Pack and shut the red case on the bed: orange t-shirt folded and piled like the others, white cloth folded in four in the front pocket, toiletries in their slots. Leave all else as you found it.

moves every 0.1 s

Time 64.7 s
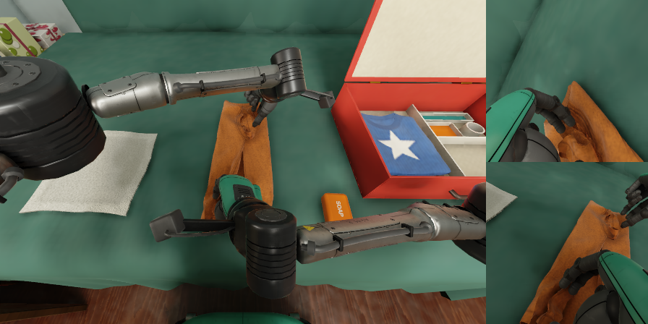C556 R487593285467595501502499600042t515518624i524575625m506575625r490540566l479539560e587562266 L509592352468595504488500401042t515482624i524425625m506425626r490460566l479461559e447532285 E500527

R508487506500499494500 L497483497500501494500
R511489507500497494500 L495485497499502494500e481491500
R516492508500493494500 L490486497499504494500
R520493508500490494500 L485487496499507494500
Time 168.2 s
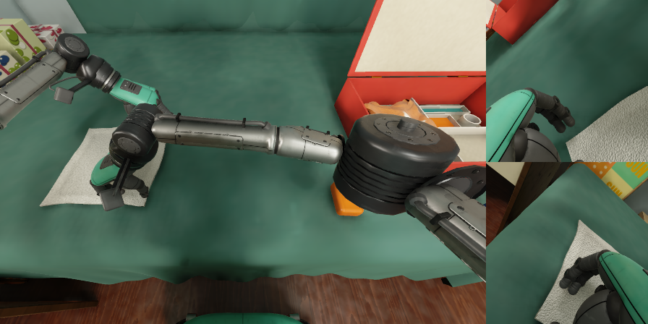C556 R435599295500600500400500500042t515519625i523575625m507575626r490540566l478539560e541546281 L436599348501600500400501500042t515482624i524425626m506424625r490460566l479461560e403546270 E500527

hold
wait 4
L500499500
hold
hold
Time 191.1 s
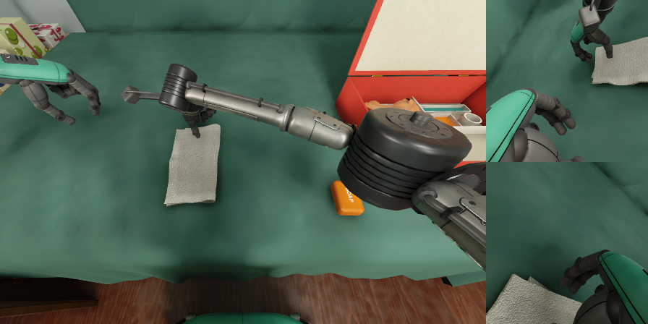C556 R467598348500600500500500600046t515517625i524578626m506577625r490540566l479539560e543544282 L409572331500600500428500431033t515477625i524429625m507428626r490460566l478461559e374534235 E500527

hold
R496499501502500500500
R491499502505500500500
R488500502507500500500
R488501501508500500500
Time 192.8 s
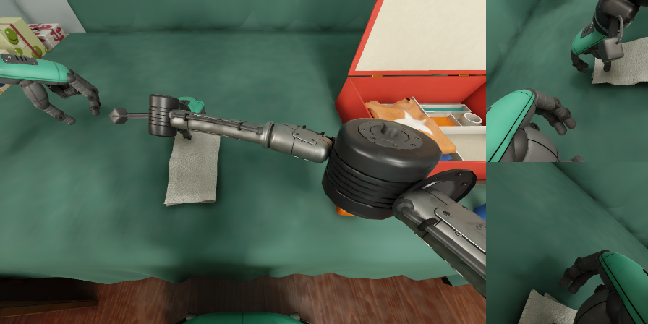C556 R459601350500598520500480598046t515516625i524578626m506577625r490540566l479539560e537547280 L409572331500600500428500431033t515477625i524429625m507428626r490460566l478461559e374534235 E500527

hold
R500501500
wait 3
Rt501499499
hold
hold
Rt501500500
hold
hold
R500501500t501500501
hold
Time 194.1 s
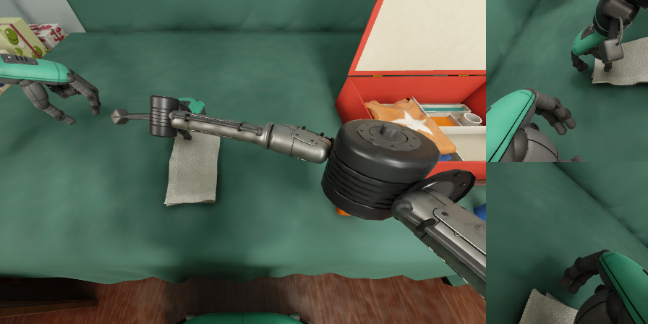C556 R459601350500598520500480598047t515516624i524578626m506577625r490540566l479539560e537547280 L409572331500600500428500431033t515477625i524429625m507428626r490460566l478461559e374534235 E500527

R500500499
hold
Rt501500500
hold
R500501500
hold
R500500500
hold
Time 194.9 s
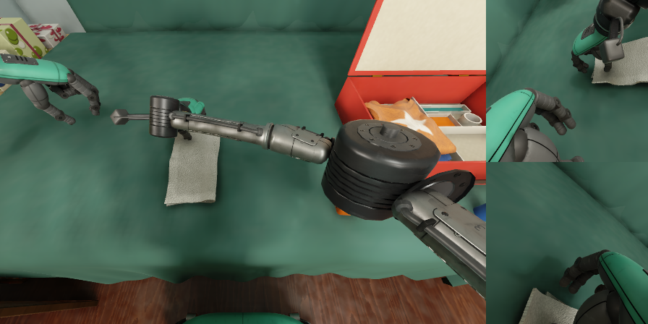C556 R459601350500598520500480598046t515517624i524578626m506577625r490540566l479539560e537547280 L409572331500600500428500431033t515477625i524429625m507428626r490460566l478461559e374534235 E500527

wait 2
R501500501t501499501
R503500501
R504500501
R505501501
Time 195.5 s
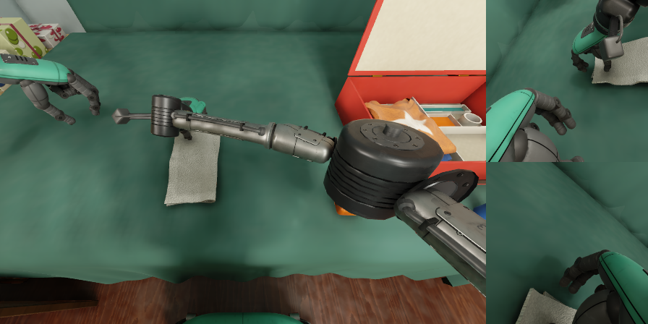C556 R460601350500598520500480598047t517516625i524578626m506577625r490540566l479539560e538547281 L409572331500600500428500431033t515477625i524429625m507428626r490460566l478461559e374534235 E500527

R505501501
R505501501t498500499
R506500501t497500499
R506500501t496500499
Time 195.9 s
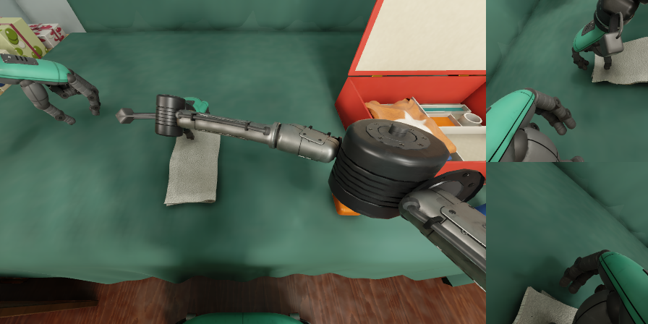C556 R462601350500598519500481598046t517516624i524578626m506577625r490540566l479539560e540547281 L409572331500600500428500431033t515477625i524429625m507428626r490460566l478461559e374534235 E500527

R505500502
R504501502t497499500
R504500501t497500500
R505500501t497500500
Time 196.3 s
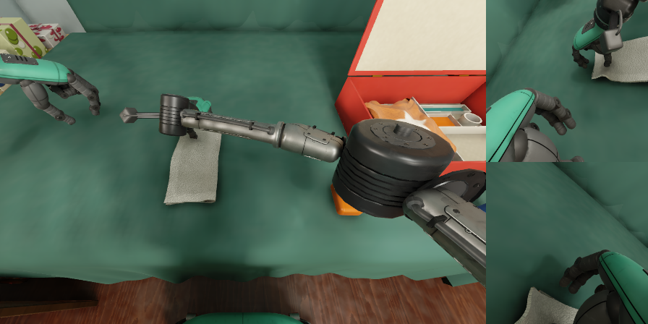C556 R464601351500598520500480598046t515516624i524578626m506577625r490540566l479539560e542547281 L409572331500600500428500431033t515477625i524429625m507428626r490460566l478461559e374534235 E500527

R505500501
R504500500
hold
hold
hold
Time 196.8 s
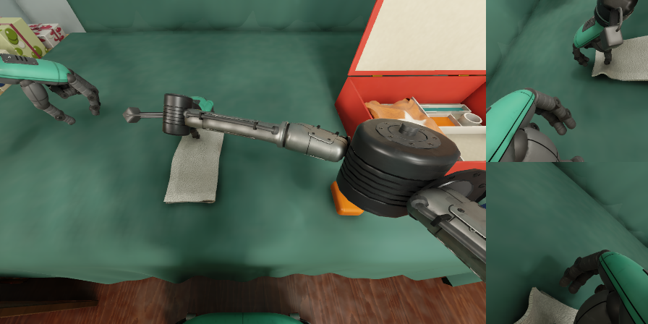C556 R465601351500598520500480598046t514516624i524578626m506577625r490540566l479539560e543548281 L409572331500600500428500431033t515477625i524429625m507428626r490460566l478461559e374534235 E500527

R502497499498500500500
R503494499496500500500t499499500
R505494499495500500500
R505496498494500500500t501500500
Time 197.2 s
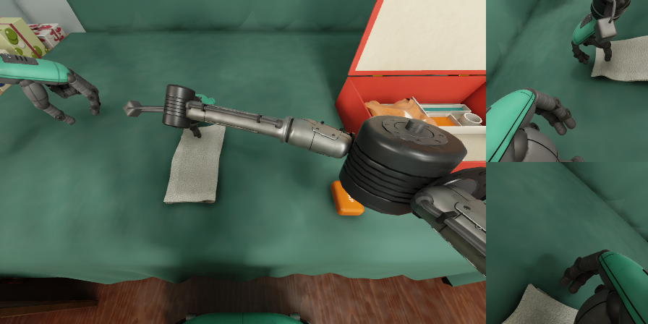C556 R467600350500599514500486599047t513516624i524578626m506577625r490540566l479539560e544547282 L409572331500600500428500431033t515477625i524429625m507428626r490460566l478461559e374534235 E500527

R504497498493500500500
R504499498493500500500
R504501498493500500500t501500500
R505502498493500500500
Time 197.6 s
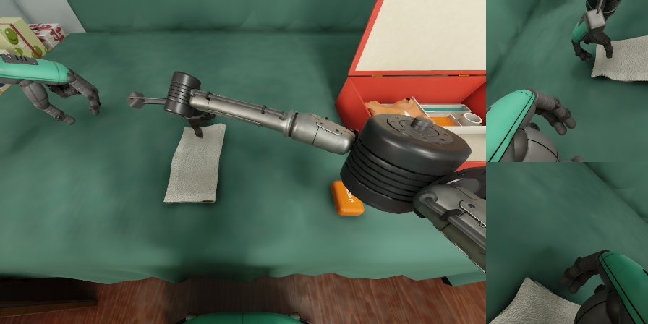C556 R469600349500600504500496600046t515516624i524578626m506577625r490540566l479539560e545546282 L409572331500600500428500431033t515477625i524429625m507428626r490460566l478461559e374534235 E500527

R504502498494500500500e499496501
R503503499495500500500e499494502
R501501500497500500500
hold
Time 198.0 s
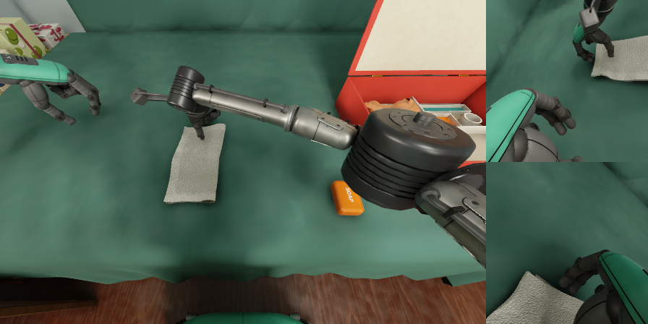C556 R470601349500600497500503600047t515516624i524578626m506577625r490540566l479539560e544545282 L409572331500600500428500431033t515477625i524429625m507428626r490460566l478461559e374534235 E500527

R500499500
hold
hold
R501502500
R501504500499500500500
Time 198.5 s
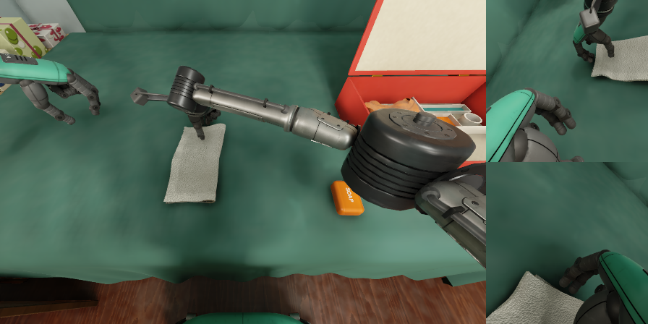C556 R470601349500600497500503600047t515516624i524578626m506577625r490540566l479539560e544545282 L409572331500600500428500431033t515477625i524429625m507428626r490460566l478461559e374534235 E500527

R501504500
R500503500499499500500
R500502500
hold
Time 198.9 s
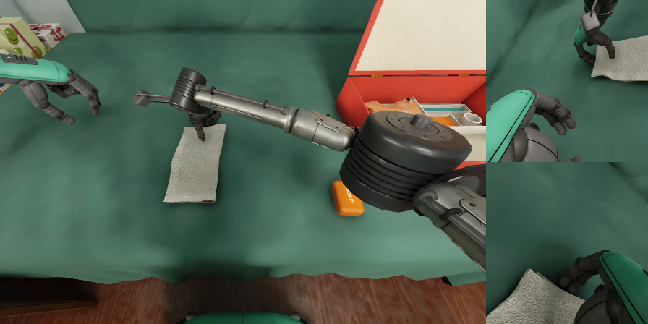C556 R470603349500600496499504600047t515516624i524578626m506577625r490540566l479539560e544545282 L409572331500600500428500431033t515477625i524429625m507428626r490460566l478461559e374534235 E500527

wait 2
R500501500
R500502500
R500503499
R500504499
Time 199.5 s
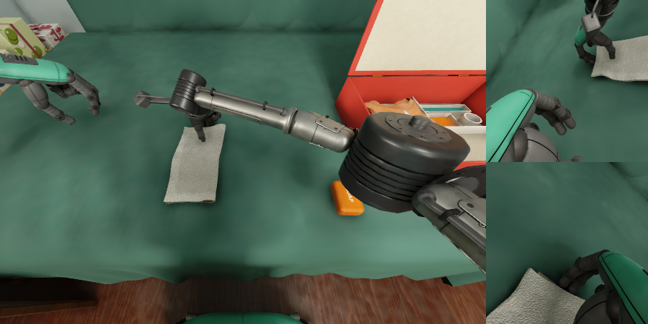C556 R470603349500600496499504600047t515516624i524578626m506577625r490540566l479539560e544546282 L409572331500600500428500431033t515477625i524429625m507428626r490460566l478461559e374534235 E500527

Rt500501501
hold
R501503500
Rt501500500
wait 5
R501504499t501503500i500498500m500499500
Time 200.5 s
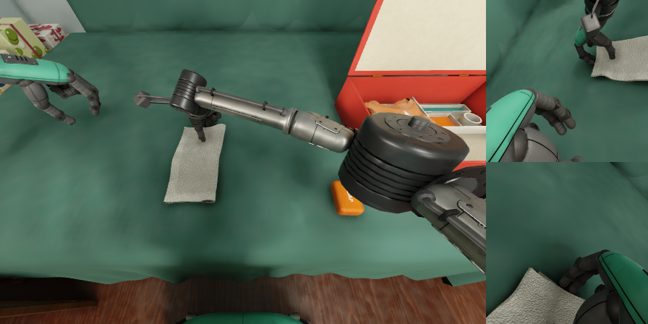C556 R470603349500600496499504600046t515516625i524578626m506577625r490540566l479539560e544546282 L409572331500600500428500431033t515477625i524429625m507428626r490460566l478461559e374534235 E500527

Rt501508499i500496499m500496499r500500498l500500498
R501503498t501517497i499492499m500492498r500500497l500500497
R501503498t502526494i499488498m500488497r500500497
R501503499t503532490i499485497m499486496r500500497l501501497
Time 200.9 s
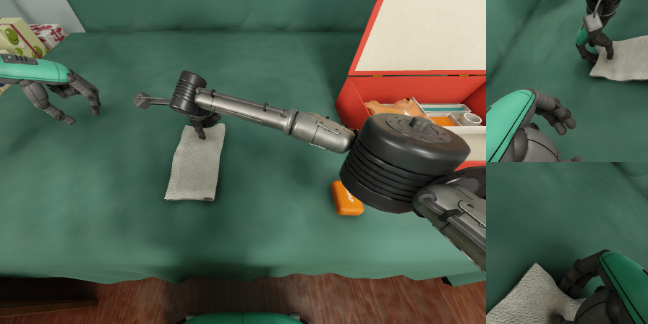C556 R470604348500600496499504600020t515532622i523567624m506567623r490540563l479539557e544546282 L409572331500600500428500431033t515477625i524429625m507428626r490460566l478461559e374534235 E500527

R501503499t503523493r500500497
R500502499t501511497i499493499m500493499r500500497l501501498
R500502498t500502500i500497500m500496500r500500497l500500498
R500503498t500502500i500496500m500496500l500500498
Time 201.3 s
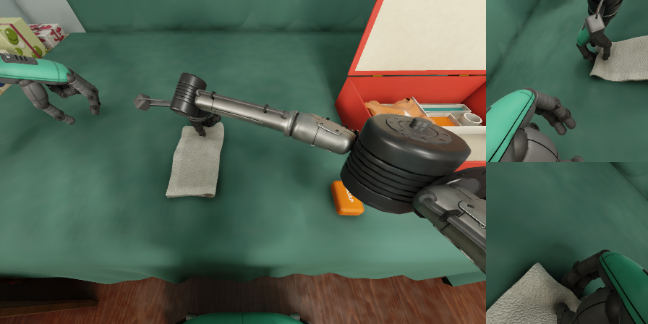C556 R470604348500600496500504600008t516541620i523563624m506564623r490540560l479540554e545546282 L409572331500600500428500431033t515477625i524429625m507428626r490460566l478461559e374534235 E500527

R500503497t500499501i500497500m500497500r500501497l500500498
R500504497t500498502l500501498
R500504496t499497502m500497500
Rt500502500i499495499m500494499r500501499l500501499
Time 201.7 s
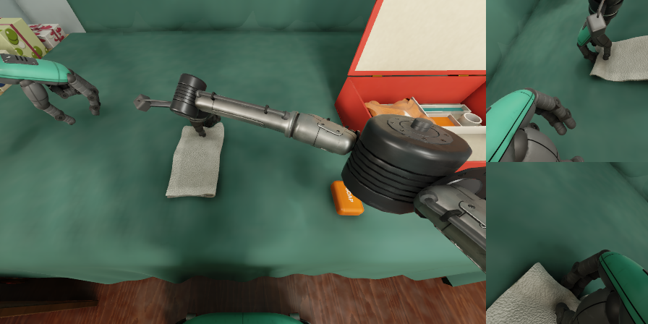C556 R470604347500600497500503600008t516541621i523563625m506564625r490541557l478541552e545546282 L409572331500600500428500431033t515477625i524429625m507428626r490460566l478461559e374534235 E500527

R500504496t500505499i499493498m500492498
R500504496t501512496i499489497m500489496r500502499
R500504496t501514494i499488496m499488495
R500504496t502520490i498485495m499485493
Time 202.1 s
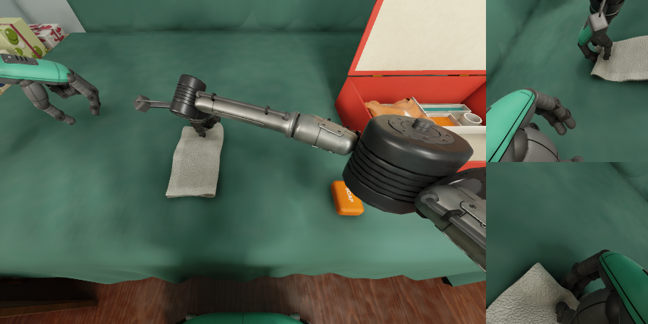C556 R470604347500600497500503600006t517542621i524562625m506563625r490543556l478541551e545547282 L409572331500600500428500431033t515477625i524429625m507428626r490460566l478461559e374534235 E500527

R500504496t502521490i498485495m499484493
R500504496t502521490i498484495
R500504496t502522489i497484494m499484493
R500504496t502523489i497483494m499485494
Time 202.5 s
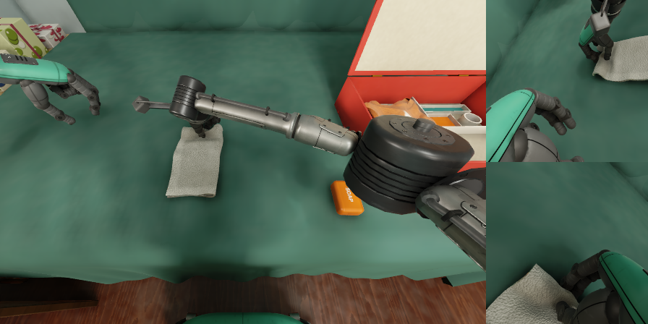C556 R470604346500600497500503600003t517543621i524561625m506560624r490543556l478541551e546547282 L409572331500600500428500431033t515477625i524429625m507428626r490460566l478461559e374534235 E500527

R500504496
Rm500485493
Rt503524488i497482493m500484493
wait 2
R500504498i498481493
Rm499484492
hold
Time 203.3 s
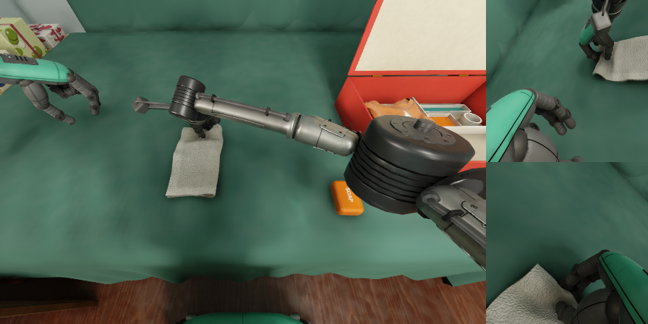C556 R470604345500600497500503600003t517543621i524561625m506560625r490543556l478541551e546547282 L409572331500600500428500431033t515477625i524429625m507428626r490460566l478461559e374534235 E500527

Rt502525487
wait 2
R500496498501500500500
R500493497502500500500
R499489497503500500500m499484492
R499486497504501500500
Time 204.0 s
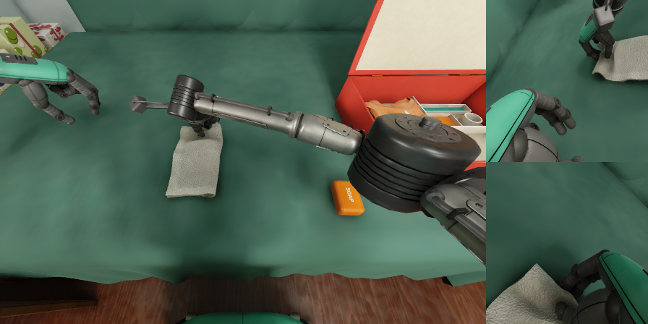C556 R470601344500600499500501600002t517542622i524560626m506559625r490543556l478541551e547546282 L409572331500600500428500431033t515477625i524429625m507428626r490460566l478461559e374534235 E500527

R499485496504501500500
R500486496505500500500
R500486495505500500500m500484492
R499486493506500500500
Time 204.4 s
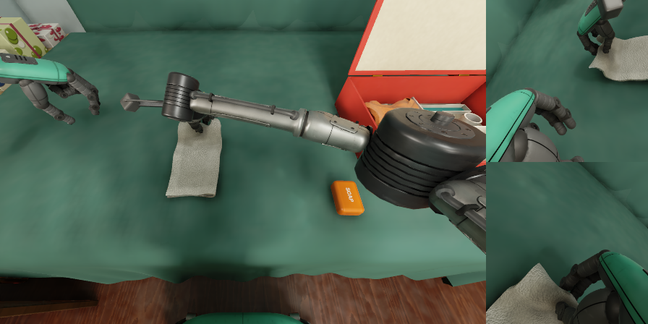C556 R470596343500600506500494600002t517542621i524560626m505559625r490543556l478541551e550545283 L409572331500600500428500431033t515477625i524429625m507428626r490460566l478461559e374534235 E500527

R499487491506500500500
R500489489506500499500
R500490488506500499500i496481492e506495501
R499491487507500500500e506496501
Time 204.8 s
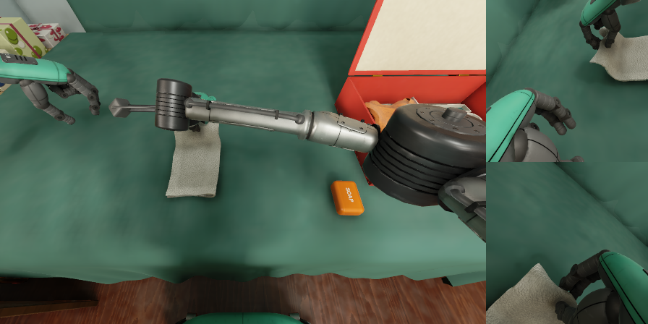C556 R469591340500599514500486599002t517543621i524560626m506559625r490543556l478541551e552543283 L409572331500600500428500431033t515477625i524429625m507428626r490460566l478461559e374534235 E500527

R499492486507500500500e505498501
R499494484507500500500e504500500
R499495482506500500500e503500500
R498495481506500500500
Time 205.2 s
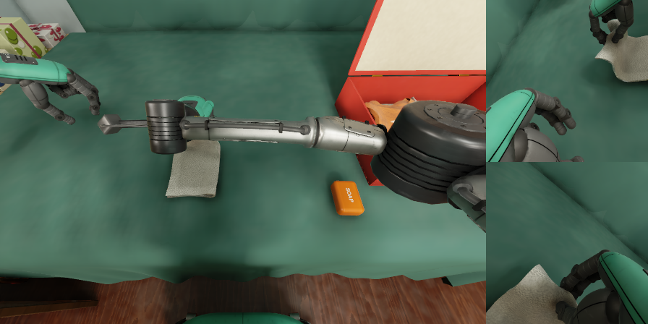C556 R469587333500597526500474597002t517543621i523561626m506559625r490543556l478541551e554543283 L409572331500600500428500431033t515477625i524429625m507428626r490460566l478461559e374534235 E500527

R498497481506500500500
R499498482507500500500
R500500483507500500500
R499501484506500500500
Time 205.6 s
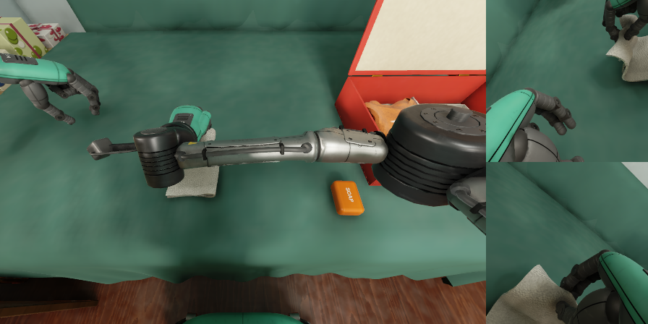C556 R468586327500594534500466594002t517543621i523561626m506559625r490543556l478541551e554544283 L409572331500600500428500431033t515477625i524429625m507428626r490460566l478461559e374534235 E500527

R499503485505500500500
R499505486505500499500e496502500
R499507487505500499500e496502500
R499507488505500500500e496503499
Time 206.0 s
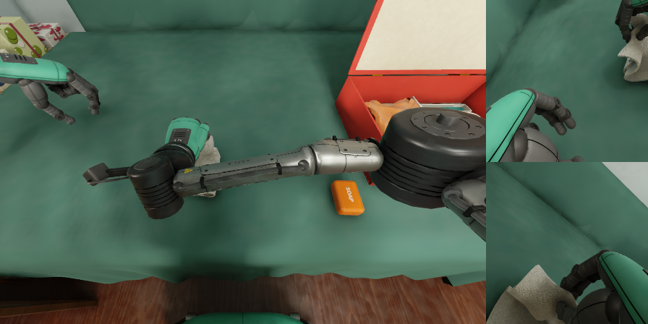C556 R468588320500591542500458591002t517543621i523561626m506559625r490543556l478541551e553545283 L409572331500600500428500431033t515477625i524429625m507428626r490460566l478461559e374534235 E500527

R500507489505500500500
R500506490504500500500
R500505494
hold
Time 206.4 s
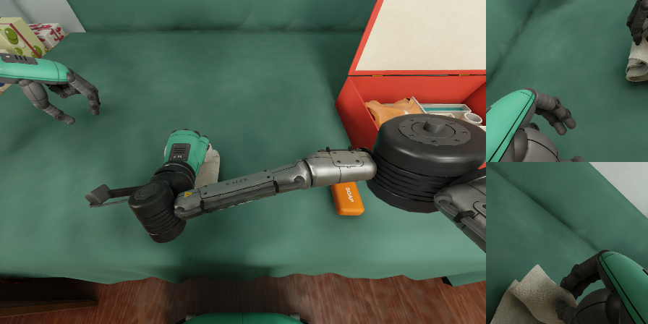C556 R468590317500588547500453588001t517544621i523561626m506559625r490543556l478541551e552547282 L409572331500600500428500431033t515477625i524429625m507428626r490460566l478461559e374534235 E500527

hold
hold
R500501496502501500500
R499504492504501500500
R499507489505500500500
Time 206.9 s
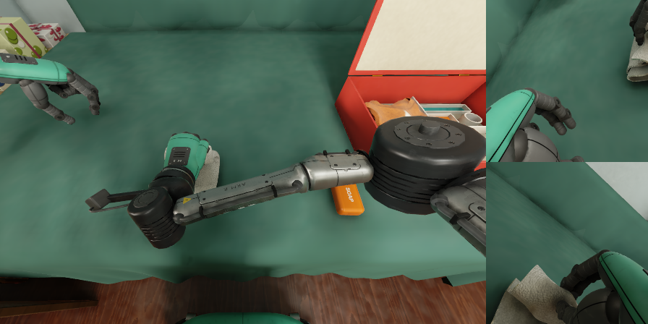C556 R468591315500587549501451587001t517544621i523561626m506559625r490543556l478541551e551548282 L409572331500600500428500431033t515477625i524429625m507428626r490460566l478461559e374534235 E500527

R499507489505500500500
R500508488505500500500
R500509488504500499500
R500510489503500499500
